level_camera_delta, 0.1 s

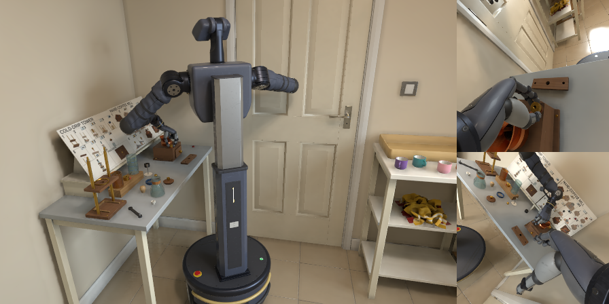R -42 493 1907, 0 100 0, -99 0 -12, 96, tips 15 -12 123, 21 106 124, 4 106 125, -13 107 122, -28 104 102. L -383 674 1890, 0 100 -4, -94 -1 -33, 17, tips 14 -28 125, 25 -59 126, 8 -61 125, -10 -42 62, -22 -41 56. Base. Camera 1541, -1 36 93, 100 3 0

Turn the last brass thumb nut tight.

R499500501i500500500 L499502501499500500484t498486496i500510497m502506497r500500500l500500500 B500500500
